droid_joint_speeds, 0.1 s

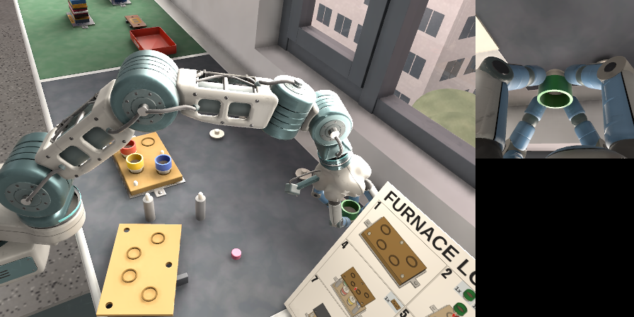R joints 32 -7 42 64 -4 50 -53, 744 -324 83, 39 -13 -91, 80 54 26, 35, tips 0 -27 157, 29 0 157, 0 27 157, -27 0 156. Torso joints 585. Base. Camera 245 -673 667, 40 65 -64, 88 -48 6

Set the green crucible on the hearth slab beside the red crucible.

[0.00, 0.01, 0.04, -0.05, 0.00, 0.02, 0.00, 0.87, 0.000, 0.000, 0.000, 0.000, 0.000, 0.000, 0.000, 0.000, 0.000, 0.000, 0.000, 0.000, 0.000, 0.000, 0.000, 0.00]
